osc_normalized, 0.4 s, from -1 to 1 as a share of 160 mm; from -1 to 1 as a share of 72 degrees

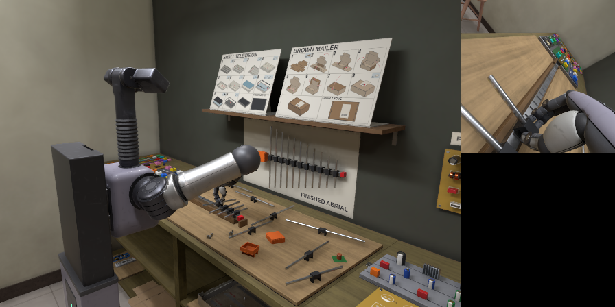R 450 42 71, 1 5 -100, 1 100 5, 11, tips 13 26 104, 20 49 106, 5 50 106, -8 35 47. Base. Camera -330 -981 572, 62 75 -22, 77 -63 0

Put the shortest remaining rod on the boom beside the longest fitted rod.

[-0.004, 0.002, -0.016, 0.000, 0.000, 0.000, 1.00, -0.009, -0.080, 0.028, 0.010, 0.047, 0.018, 0.002, 0.038, 0.021, 0.000, 0.000, 0.000, 0.000, 0.000, 0.000]
